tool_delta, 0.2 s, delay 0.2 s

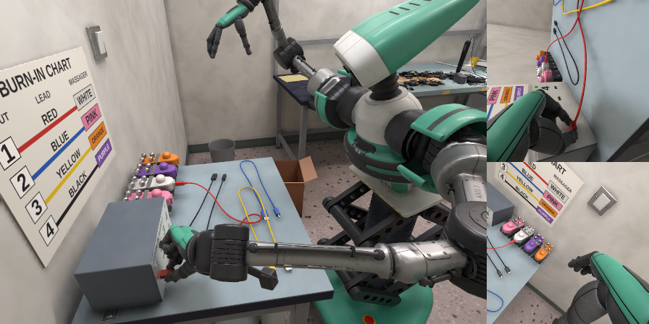R -45 120 915, 0 100 0, -97 0 -24, 96, tips 15 -12 123, 21 106 124, 4 106 125, -13 107 122, -28 104 102. L -161 436 348, -68 73 -6, 8 0 -100, 1, tips 16 -38 124, 15 -62 126, 7 -45 63, -10 -43 56, -22 -41 52. Base. Camera 489, -2 49 87, 100 4 0

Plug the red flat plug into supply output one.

R500503501500500500500 L498500504499499499499t501473488i505530487m500500501r500500500l501501501
